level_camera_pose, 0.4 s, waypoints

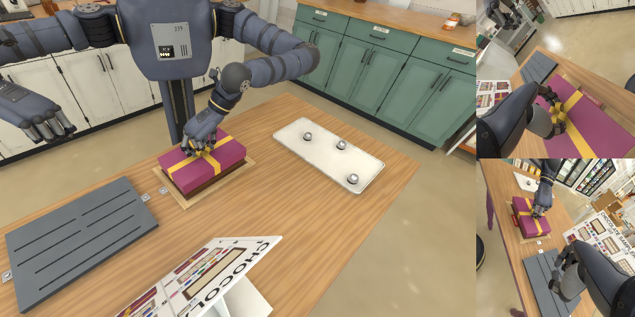R -372 335 364, 0 100 0, 98 0 -19, 0, tips 17 35 107, 18 58 108, 7 43 74, -10 40 66, -21 39 60. L -85 449 468, 5 100 -1, 90 -4 44, 40, tips 15 -19 124, 24 -74 125, 6 -75 125, -11 -42 56, -22 -42 51. Base. Camera 515, 3 72 69, 100 -4 0
R407584341500600500598500481000t500500500i500500500m500500500r500500500l500500500 L479612367505600499590496544040t500500500i500500500m500500500r500500500l500500500 B500500500

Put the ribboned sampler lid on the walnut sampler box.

Rm500501500r500500499l500501499 L480613367505600499590496544026t501485497i499508498m500506498l501501501
